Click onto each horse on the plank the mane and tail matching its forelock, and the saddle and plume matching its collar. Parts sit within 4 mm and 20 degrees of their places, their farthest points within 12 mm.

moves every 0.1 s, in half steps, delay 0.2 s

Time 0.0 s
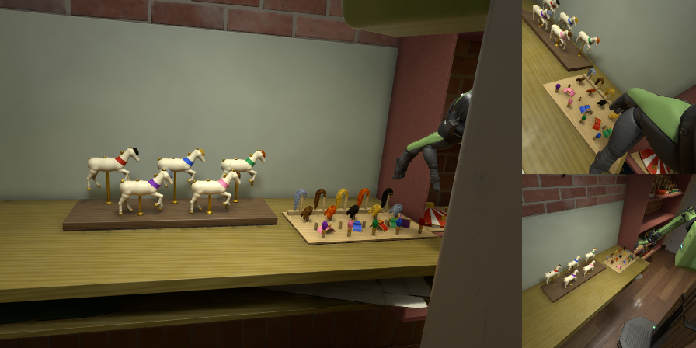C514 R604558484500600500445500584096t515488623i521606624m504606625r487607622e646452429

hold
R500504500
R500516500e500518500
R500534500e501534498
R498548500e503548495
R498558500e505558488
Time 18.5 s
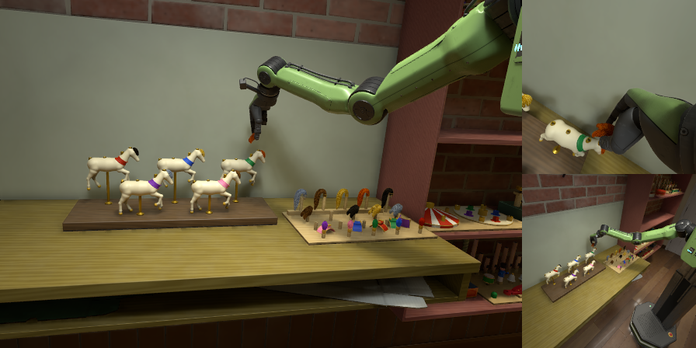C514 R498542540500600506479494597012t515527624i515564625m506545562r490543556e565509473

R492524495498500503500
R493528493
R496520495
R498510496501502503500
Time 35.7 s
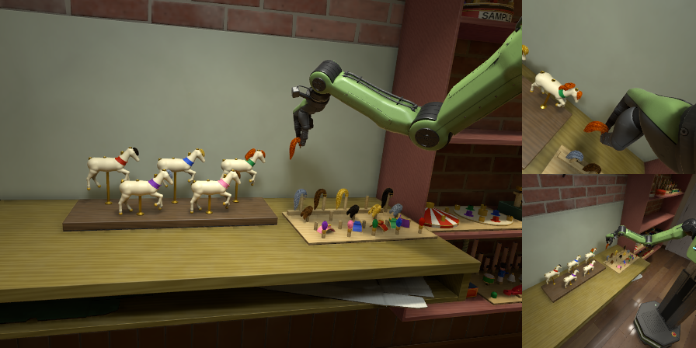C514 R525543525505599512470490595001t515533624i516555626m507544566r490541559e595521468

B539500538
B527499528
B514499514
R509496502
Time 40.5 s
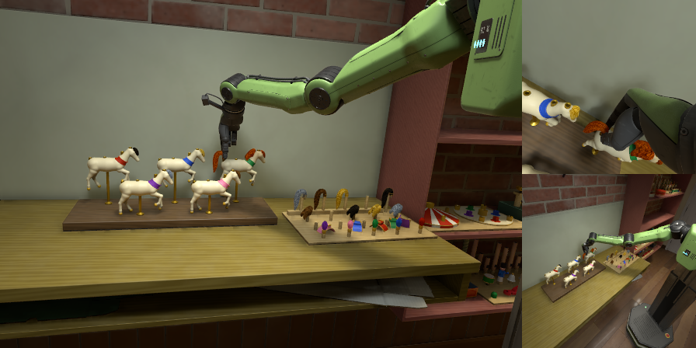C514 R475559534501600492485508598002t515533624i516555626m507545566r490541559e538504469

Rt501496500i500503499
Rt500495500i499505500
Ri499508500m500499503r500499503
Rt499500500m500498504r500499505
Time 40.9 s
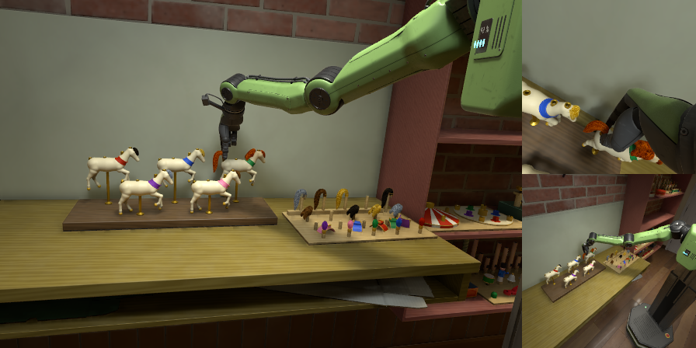C514 R475559534501600492485508598005t515531624i516556626m507545567r490541559e538505469

Rt500502500m499499505r500499505
hold
R498494499m500500502r500500502
R494476495m500500502
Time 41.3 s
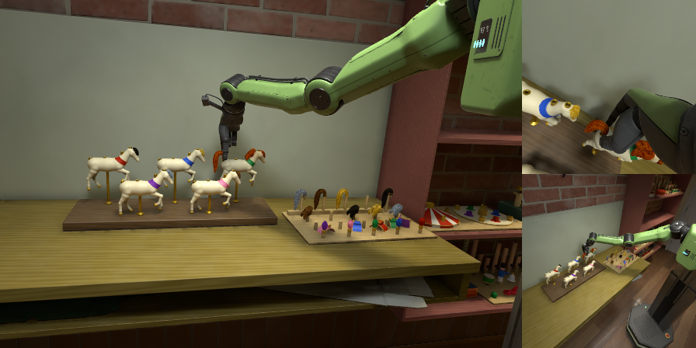C514 R475559534501600492485508598011t515528624i515564626m507543571r490540564e538505469

R490458493
R494466495
hold
hold
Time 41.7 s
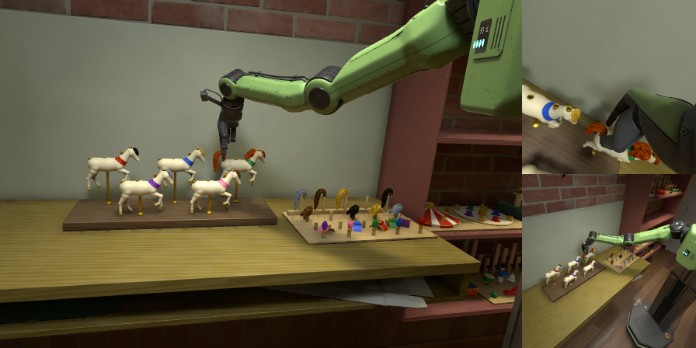C514 R474556534501600492485508598010t515529624i515565626m506543573r490540566e538504470

hold
Rt500505500i501494500
hold
Ri501493500
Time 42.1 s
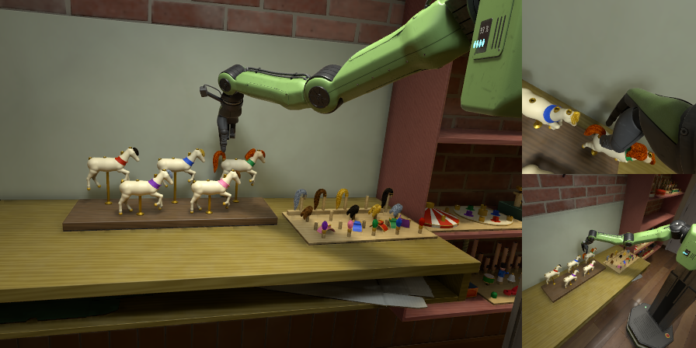C514 R473553533501600492485508598010t515529624i515565626m506543574r490540566e538504470

Rt500504500i500494500
Rt500504500i500494500
Rt500504500i501493499
Rt500504500i501495499
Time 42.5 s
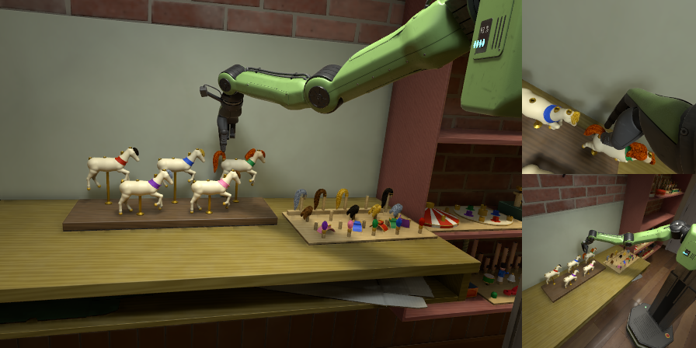C514 R473553533501600492485508598001t515534624i516557626m506543574r490540566e538504470

Rt499504500
R500504500t500505500
R500512500t500502499i500498499
R502520501t501507497i501492497m500500499r500500499
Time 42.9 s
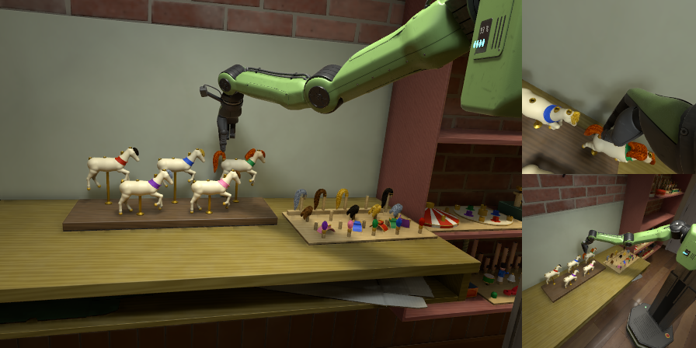C514 R473553533501600492485508598000t515539625i517552626m506543574r490540566e538504470

R502526504499500502500t501504498i501494498m500500497r500500497
R505532504t501510497i502490497
R506540502t501516495i502486495m500500497r500500497
R506544502m500500497r500500497
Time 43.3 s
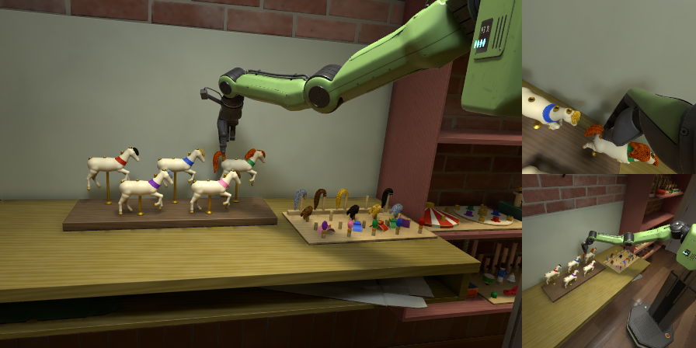C514 R473555534500600492484508598000t515539624i517550625m506543573r490540565e538503470

R506544502i502489496m500500497
Rt501511498i501496499m500500497r500501497
hold
R504544501t501509498i500499500m500501500r500501501
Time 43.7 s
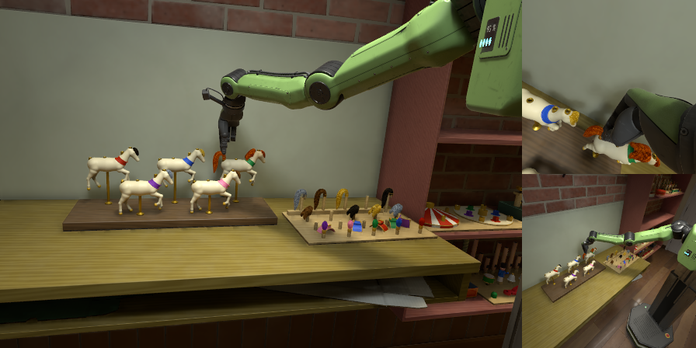C514 R474555534498600492484507599000t514538625i517547624m506543569r490540561e537502470

R501530498t500505499i499503501m500500503r500500503
R499506494499500494500t501505499m500500505r500499505
R496494495t502513496i502492497m500500503r500499503
R498494496t502517494i502487495m500500499r500500499
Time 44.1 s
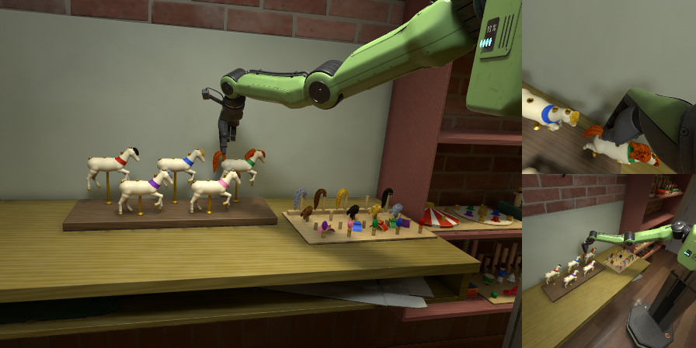C514 R474555534499600492484508598000t514538625i517549625m506544568r490541561e537502470

R501494496m500500497
Ri502487495m500500497r500500497
Rt503514495i502488495m500500497r500500497
Rt503511497i502491497m500500497
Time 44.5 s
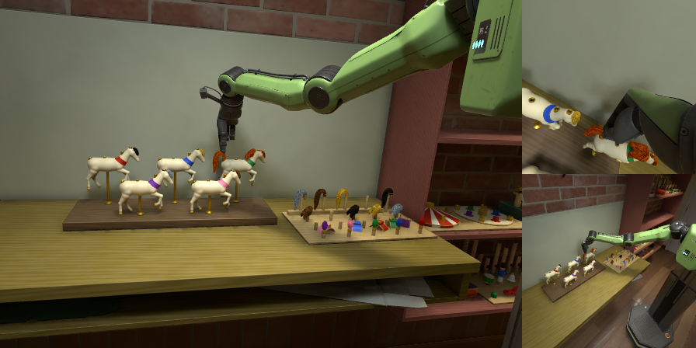C514 R473554533501600492485508598000t513541625i517550625m506543569r490541562e538504470

Rt502502500i500501501m500501500r500501500
R499500502m500500503r500500503
R500500500m500500505r500500505
Rt502511497i501493498r500499503
